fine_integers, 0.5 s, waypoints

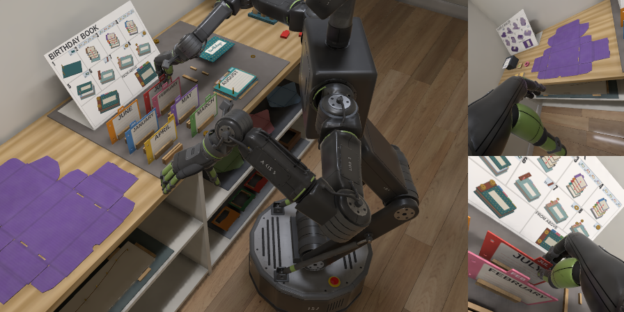R 567 -269 899, 9 -6 -99, 82 -56 11, 0, tips 15 41 125, 21 53 126, 4 54 126, -13 54 122, -28 52 109. L 402 390 1098, 0 -1 -100, -100 0 0, 96, tips 15 12 123, 21 -106 124, 4 -106 125, -13 -107 122, -28 -104 102. Base. Camera 274 1145 1990, 2 -69 -73, -100 -2 -2
56713,-26929,89862,26945,14217,764,0,1511,4078,12468,2119,5317,12567,384,5393,12560,-1282,5442,12196,-2827,5158,10925,40233,39029,109787,22230,-22149,64,9600,1508,1198,12309,2108,-10566,12424,399,-10620,12530,-1253,-10690,12154,-2813,-10438,10222,0,0,0

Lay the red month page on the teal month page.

56675,-26897,98518,26457,15139,779,0,1964,7374,10618,1951,3193,11665,479,4541,12063,-1176,4895,11948,-2792,4928,10906,40188,39054,109801,22231,-22147,63,9600,1508,1198,12309,2108,-10565,12424,399,-10619,12530,-1253,-10690,12154,-2813,-10438,10222,-5,23,0
